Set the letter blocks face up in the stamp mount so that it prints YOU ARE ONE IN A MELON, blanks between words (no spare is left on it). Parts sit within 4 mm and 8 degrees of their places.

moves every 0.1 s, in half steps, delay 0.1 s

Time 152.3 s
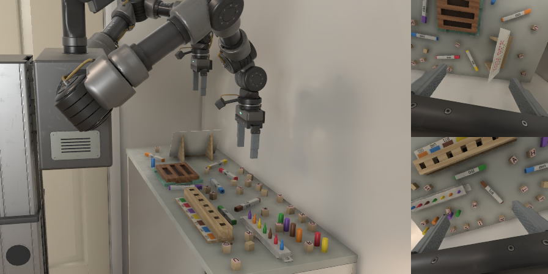C515 R537602589500600500475500597110e510498539 L499578699500600500476500597110e438499709

hold
R500494500 L500494500
R500482500e500482500 L500482500e500482500
R500464500e500464500 L499464498e500464500
R499450498e499452498 L499450498e500452500
R499444498e496450498 L499444498e499450496
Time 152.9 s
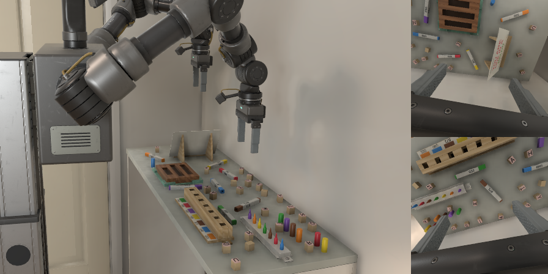C515 R537597589500600500475500597110e510494539 L499573699500600500476500597110e438495709

R499452498e499454498 L500450500e500454497
R500456500e500456500 L500454500e500456500
R500460500e501458502 L500460500e501458502
R501466502e504462502 L500468500e501462504
Re505478503 L500484500e503478503
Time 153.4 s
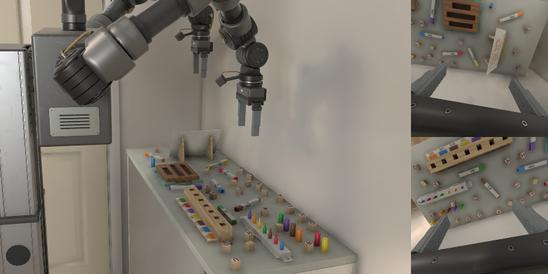C515 R537585589500600500475500597110e509482539 L499561699500600500476500597110e438483709

hold
hold
R500498500
hold
R499498498
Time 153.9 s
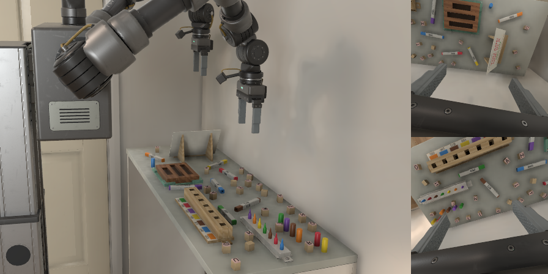C515 R537584589500600500475500597110e510479539 L499560699500600500476500597110e438481709

R496498498500500500460 L494498500500500500460
R489500499500498500460 L488498502500500500460
R469500500500496500460 L468500506500500500460e468488506
R436500502500494500460 L437500512500502500460e438482510
R405498502500490500460 L406498516500504500460e408480515
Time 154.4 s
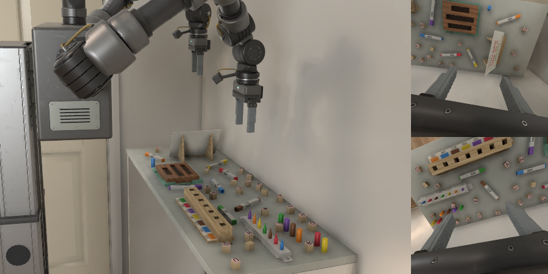C515 R532584589500600500473500596082e509478539 L495560700500600500476500597069e435480710

R382496500500486500460 L383498520500504500467e388484516
R374498499500486500469 L372498522e377486512
R375506501500486500500 L372498522500502500500e372490504
R393512501500488500500 L375500522500504500500e371492494
R419516500500490500500 L375500522e371494484
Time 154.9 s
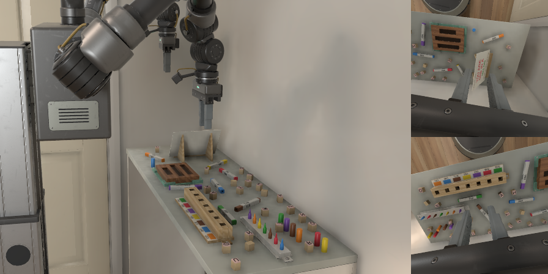C515 R503585589500600500462500593029e503472540 L464560705501600500479500598028e407476713

R449516501 L373498524501504502500e373498477
R476512499 L378500522500504503500e381502467
R492506499 L391502519e398498460
L417504513501502502500e423500465
L447504508
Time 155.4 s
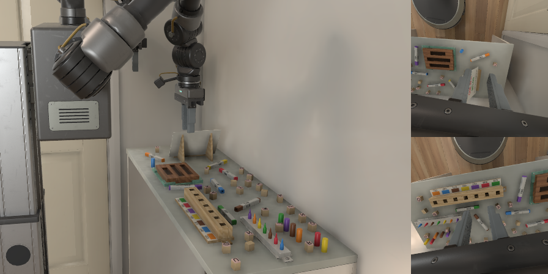C515 R493587589501600500459500591029e501472545 L434560710501600499481501598028e375477707

L477502507
R503502500498498501500 L492500506
L500500503
R502500499500500500500
hold
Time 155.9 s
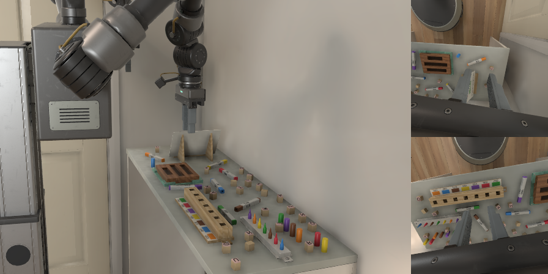C515 R493588589500600500459500591029e501472545 L430561711500600500482500598028e368478705

hold
hold
hold
hold
L500504500497498500500
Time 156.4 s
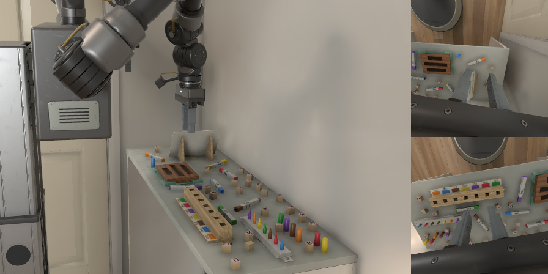C515 R493588589500600500459500591029e501472545 L430561711500600500482500598028e368477705

L500512497494496500500
L500522494492496496500
L502530490488494495500e487540524
L505540488484492493500e487556534
L509550482479490494500e492566541
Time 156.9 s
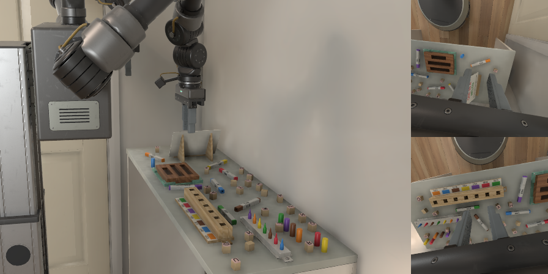C515 R493588589500600500459500591029e501472545 L430566710503600493478508597028e367482708

L515558474476488494500e498576544
L521566466473490496500e502586548
R500500500 L529568457471492496500e513594549
L537572448469494497500e524602550
L544570437470496499500e534604550
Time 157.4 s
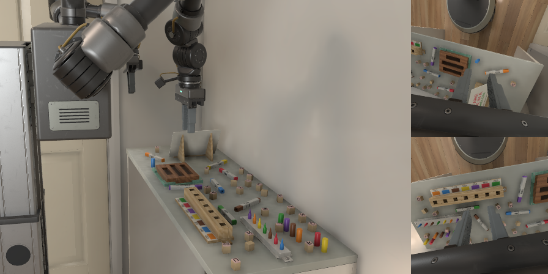C515 R493588589500600500459500591029e501472545 L435582701509595470471531591028e367503719

L549568427470500502500e551608548
L552564416470504505500e569604544
L556558408471508506500e586600537
L558552401475512508500e603592528
L555544401481516511500e617578521
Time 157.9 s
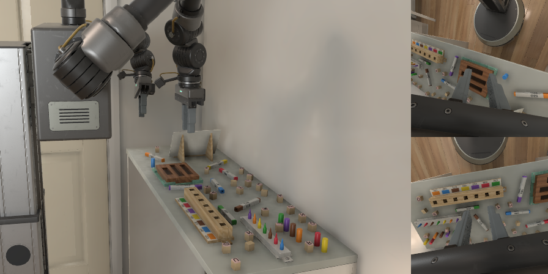C515 R493588589500600500459500591029e501472545 L449599681505584446472553580028e382530731

L551536402486518512500e627558511
L547528407493520511500e635540501
L544524418502522512500e641522490
L542518433511522509500e644502481
L542514451519518507500e634476473
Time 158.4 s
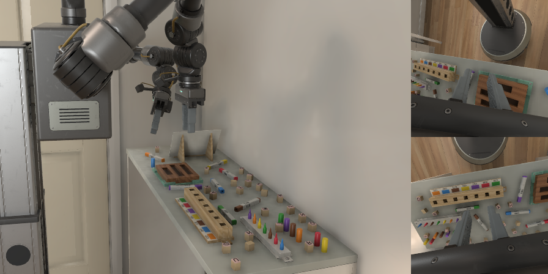C515 R493588589500600500459500591029e501472545 L461608658486580442480555581028e416544733

L541510471525516505500e625458468
L539506488528514502500e609446465
L538500502531510500500e593438461
L539498512531508497500e580428456
L537496521531506497500e568426456
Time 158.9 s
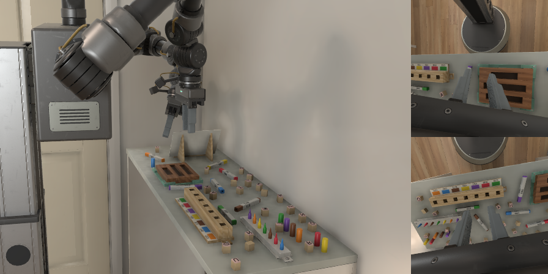C515 R493588589500600500459500591029e501472545 L472609653477591464489534593028e447533725

L535492526530504495500e556428455
L532488528530502495500e546432458
L529486531527502495500e536440462
L525488529525500495500e528450465
L521488524519500494500e519458473
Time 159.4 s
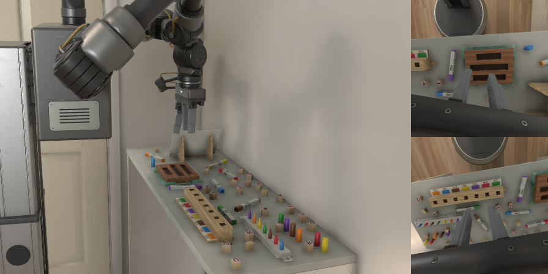C515 R493588589500600500459500591029e501472545 L480607660480597489493509599028e460516714

L514488520515500496500e512468480
L509492514510500497500e507478486
hold
L501498502
hold
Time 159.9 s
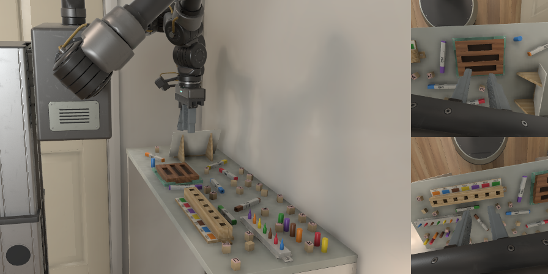C515 R493588589500600500459500591029e501472545 L483605664483599499493500600028e463508709

hold
B501500504
B502500515
B505500531
R500500503 B507500547
R500500506 L497502505 B509500560
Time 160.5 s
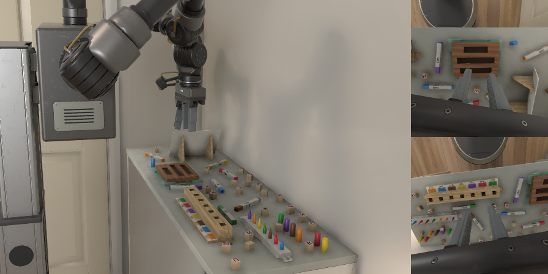C515 R494588594500600500454500589029e503472549 L479605669483598498487500599028e459508712

B510501567
B511501572
B511501570
R499500498 B510501564
B509500555
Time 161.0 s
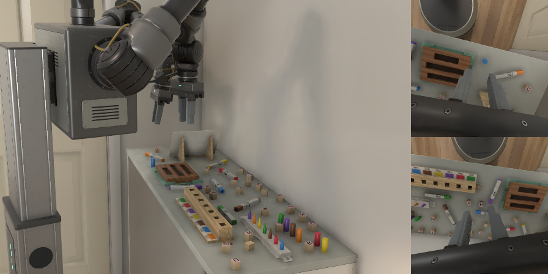C515 R490588618500600500433500574029e510472576 L457605687484598493462500593028e427508723

B507500542
B504500528
R502498496 L503498497 B502500513
hold
hold
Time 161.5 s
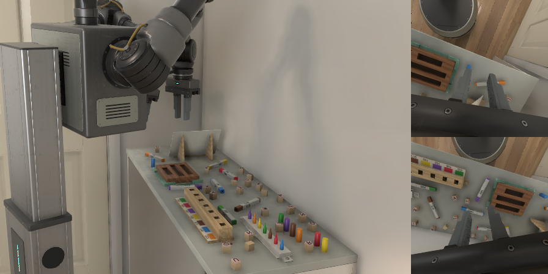C515 R486588629500600500425500566029e511472592 L446605693485599491452500588028e409508725

hold
hold
hold
L500500500
hold
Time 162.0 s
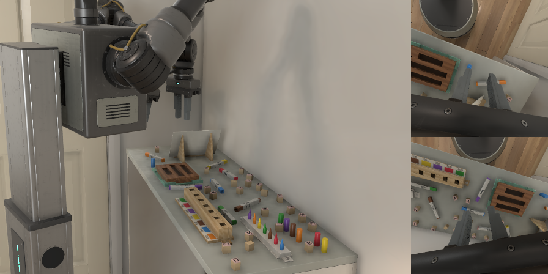C515 R487588628500600500425500566029e512472591 L446605693485598492452500588028e410508725

hold
R510510497502502499500
R526522494503508497500
R562546487506518495500
R597566481508526491500e574556492
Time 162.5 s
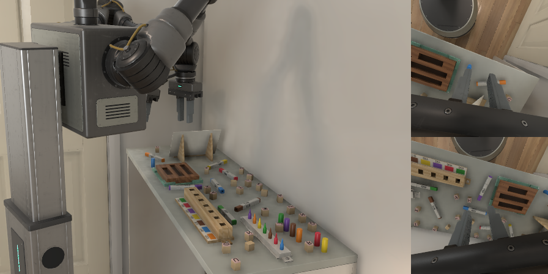C515 R490591627501600502428500569029e513473592 L446605692485599492452500588028e410508725

R624578473511532488500e613590475
R637580470511536485500e628612457
R643582468510538484500e622622443
R643582468510538484500e605624435
R639580469509538482500e582616439
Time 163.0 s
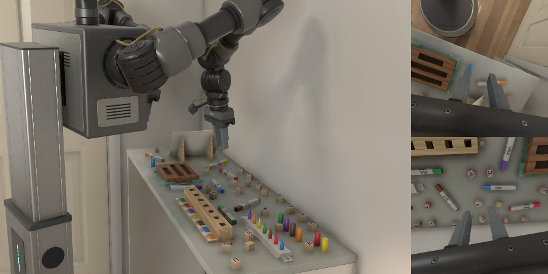C515 R523611621514599508451500587029e540496584 L447605692485598492452500588028e410508725

R639580469507538481500e565610440
R639580472506538479500e547596450
R636582472504538481500e530578464
R614580477504530483500
R584574481502522487500
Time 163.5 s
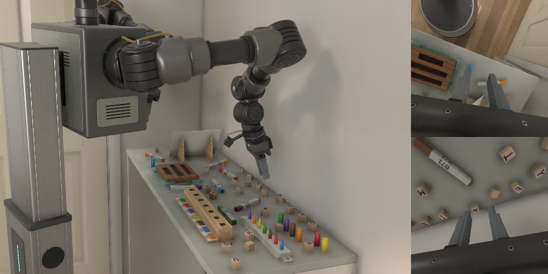C515 R558632613531595505483501598029e555522570 L446605692485599492452500588028e410508725

R548554491501512492500
R520532499502506496500
R503512503
R500504500
hold
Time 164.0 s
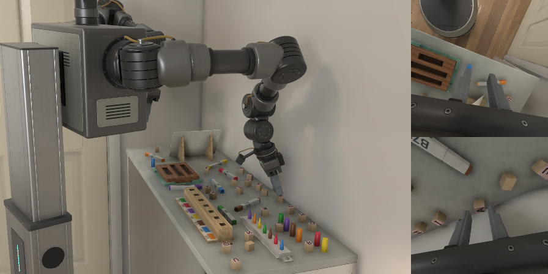C515 R566642612535593503491500600029e556533569 L446605692485598492452500588028e410508725

hold
R501502502500492500500
R503502503500486500500
R503508503502484499500
R501512502502486499500
R500518500
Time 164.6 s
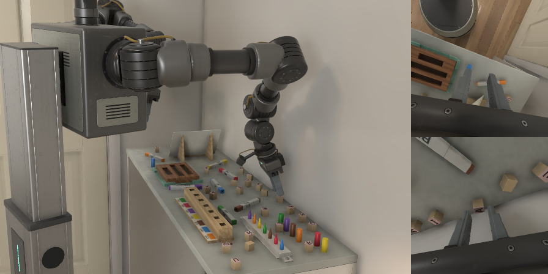C515 R567643612535593506483500599029e557533568 L446605692485598492452500588028e410508725

R503518500
R500514500
R500508500
hold
hold
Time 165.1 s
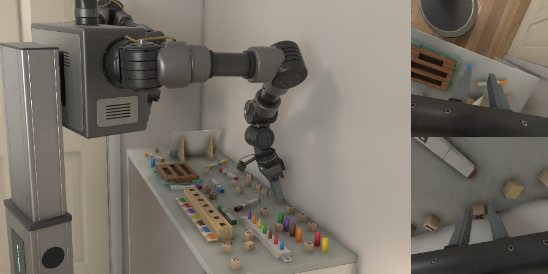C515 R567647612535593508480500598029e557536568 L446605692485598492452500588028e410508725

hold
R500500500500500500479
hold
hold
hold
hold
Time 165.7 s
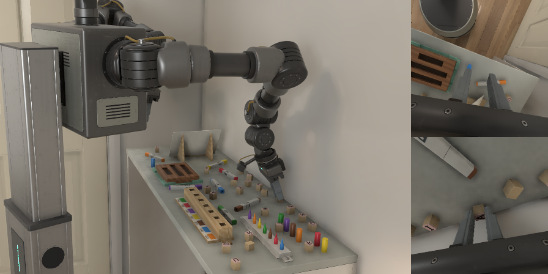C515 R567647612535593508480500598019e557536568 L446605692485598492452500588028e410508725

hold
R499488498
R499474498499500498500
R498448501
R495430504498504501500
R484434509498520501500
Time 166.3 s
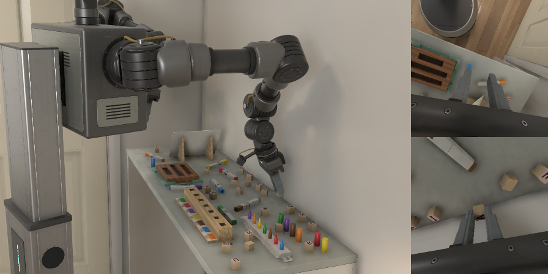C515 R567640612536593507480500598019e557532568 L446605692485598492452500588028e410508725

R469454513500538500500e487488532
R447478524500562500500
R432494531500582500500e453514603
R424500538499594498500e441512613
R419500540499600498500e433506609
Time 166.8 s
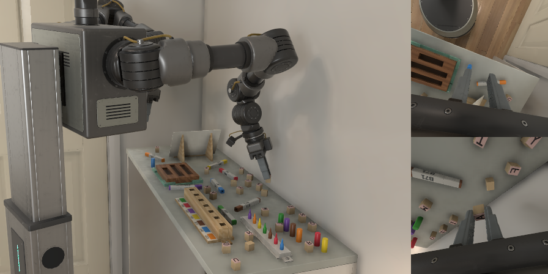C515 R555632617534593490529500596019e552528579 L447605692485598492452500588028e410508725

R419500537500600500500e433496594
R422500537502600499500e440500577
R424500538500600500500e445510562
R429500539500598500500e456514547
R430502541500600500500e463514537
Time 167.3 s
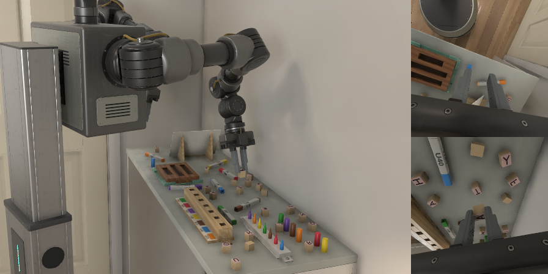C515 R535632627514593466592500538019e535529602 L446605692485598492452500588028e410508725

R431500543502600499500e477516522
R436502541502598499500e491520511
R438500542502598499500e503524497
R440500543500600500500e512522490
R442500543501600502500e527526477
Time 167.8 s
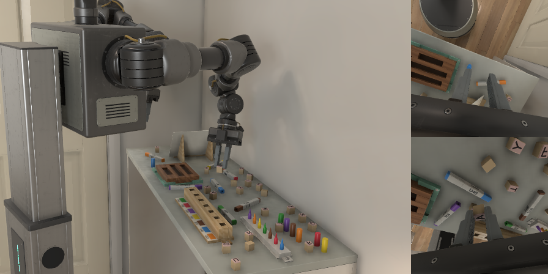C515 R517632638484593468588499452019e530534608 L446605692485598492452500588028e410508725

R447500545501600502500e535534467
R448500547502600499500
R448502547500600500500 L499502498
R453498550500600500500
R456500550500600500500
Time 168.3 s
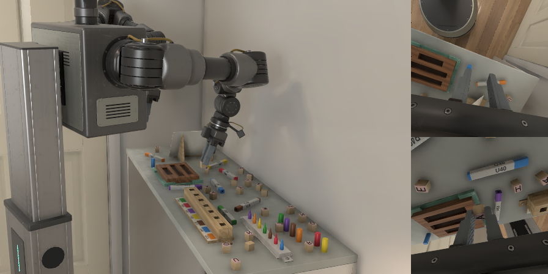C515 R504632651465593493519499402019e537543600 L446605692485598492452500588028e410508725

R456500550502600499500
R456500550502600499500
R457500552500600500500
R460504552500598500500e481534511
R463510549500594500500e469528526
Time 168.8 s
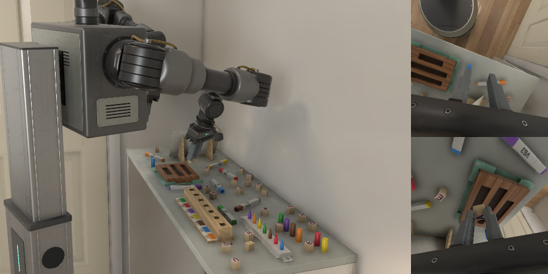C515 R493632664473594522436500424019e539556595 L446605692485598492452500588028e410508725

R470516541502576499500
R478520529500556500500
R489516515500530500500
R498512504500512500500
hold
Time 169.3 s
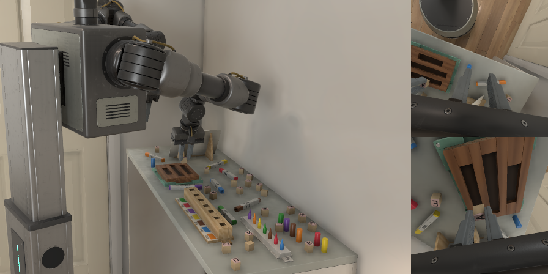C515 R487636672488594533406500465019e532563600 L446605693485598492452500588028e410508725

hold
R499498498500500500500
hold
hold
R501508504501500502500
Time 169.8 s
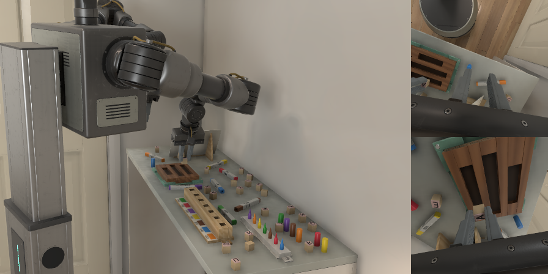C515 R487636671488594533406500466019e531563600 L446605692485598492452500588028e410508725

R502514506503502500500
R504518505
R503518500
R500516500
R499514498
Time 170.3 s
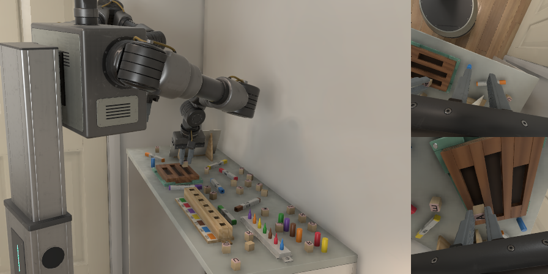C515 R488640672488593534406500466019e531565600 L446605692485598492452500588028e410508725

R500514500
R500512500
R500510500
R500506500
hold
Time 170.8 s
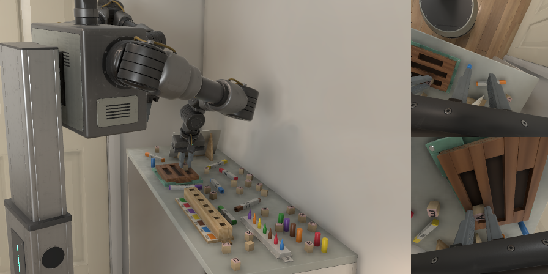C515 R488643672488593534406500466019e530567600 L446605692485598492452500588028e410508725

hold
R499502498500500500510
R500502500500500500507
hold
hold
R499496498
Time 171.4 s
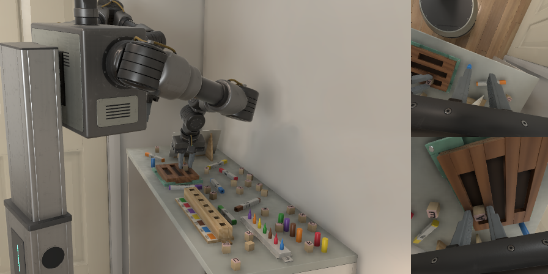C515 R488643672488593534406500466026e530568599 L446605692485598492452500588028e410508725

R500488497498498501500
R503474495498498501503 L502498499
R515454477497494500500 L510488494500506500500
R528440455496486498500 L524478485502516499500
R549450425495478497500 L557478468502538496500
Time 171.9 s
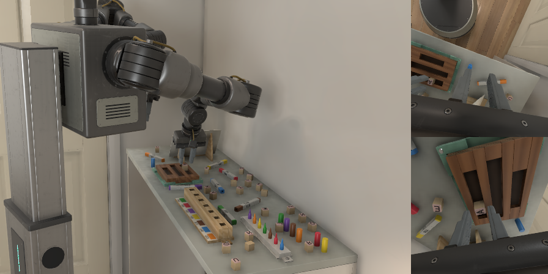C515 R489637670487594532407500463029e532565599 L447604692485599492455500589028e411508725

R562472400492470496500e565466432 L589486448502560496500
R572490387489466496500e569452423 L612494434500576494500
R575496384490464495500e563448420 L624500427500582494500
R574500383489464493500e557460412 L625504428499584493500
R569500384489466493500 L624508429498584491500
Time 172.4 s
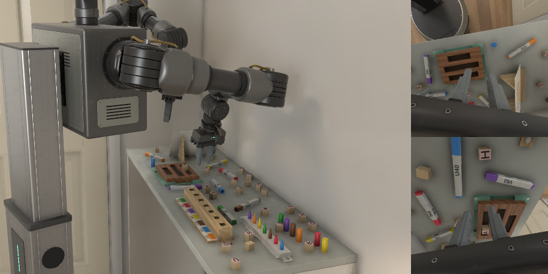C515 R506631644484596522420500440029e549554582 L473601678487599501512500599028e435504712

R569500384491466492500 L622534428497586490500e601518412
R571500382491464492500 L624562429496586493500e598538409
R572500384492464491500 L626584430496586493500e595558404
R573500385492466491500e525458408 L626596430495584494500e585574402
R572500387492466491500e520454409 L625600431494584492500e575598405
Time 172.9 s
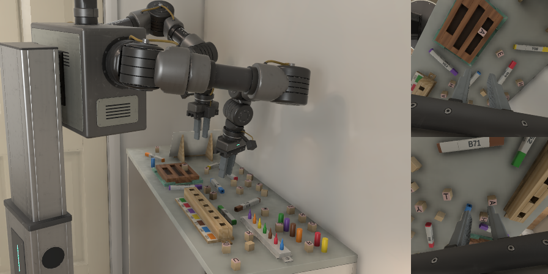C515 R524631614486598510443500418029e559548558 L505615659495600504578501563028e462511688

R569498387492466491500e514464405 L620598435492582494500e562624406
R568500385495466491500e507478397 L600598444493570495500e547630410
R571500385497464490500 L574594458497552497500e527620411
R571500385497464490500 L541572481500528497500e512586440
R569500387495466488500 L516546494500512497500e505554472
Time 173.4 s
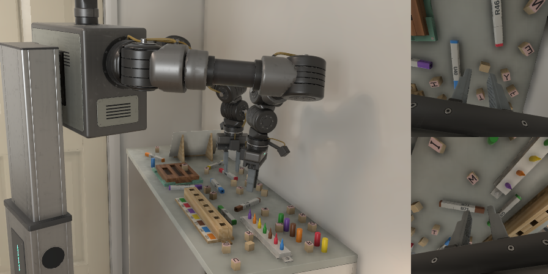C515 R543631585493600503471501404029e562539532 L530639644499600500600501508028e477539663

R569498387495466488500 L502520506e500518497
R567498388498466488500 L498508504e501506502
R571498385498464488500
R572502384500464487500
R572512387501466489500
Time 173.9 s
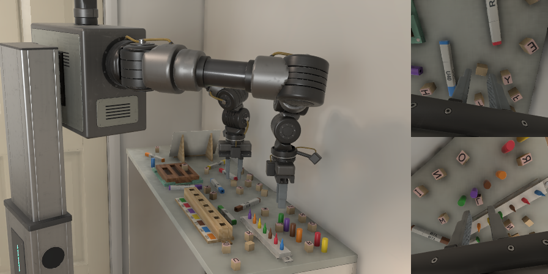C515 R561631555502600500501500400029e556537503 L531643645500600500600500506028e478546660

R564526393501468489500
R551544415501472492500
R538554439499480493500
R523546468499490496500
R509530489500496497500
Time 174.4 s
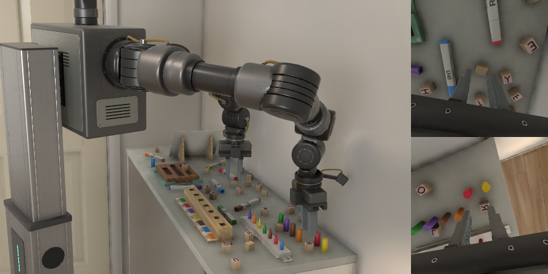C515 R575640533509600502524500403029e547540484 L531643644500600500600500506028e478546660

R500514500
hold
hold
hold
hold
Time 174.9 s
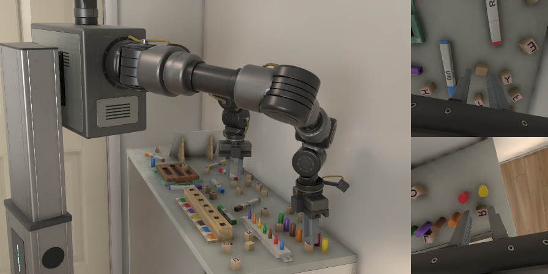C515 R575643532510599502525500403029e547541484 L531643645500600500600500506028e478546660

L501508502
L503514503
L503520503
L501520502e498528488
R500500500 L500516500e498524491
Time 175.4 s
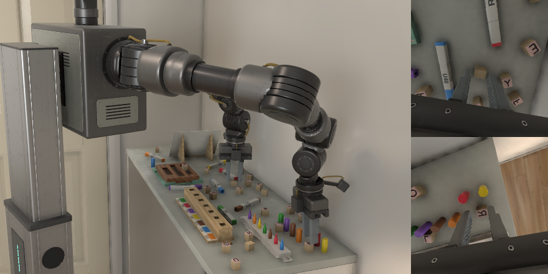C515 R575643532510599502525500403029e547541484 L532646645500600500600500506028e478548658

L498508501e499512496
L498504501500500500500e500504500
hold
hold
L500498500500500500479
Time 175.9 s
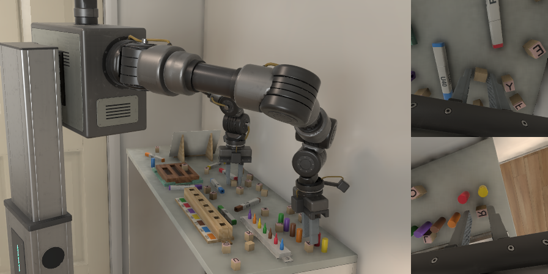C515 R575643532510599502525500403029e547541484 L532648645500600500600500506028e478552657

hold
hold
hold
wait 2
L500490500
L500478500
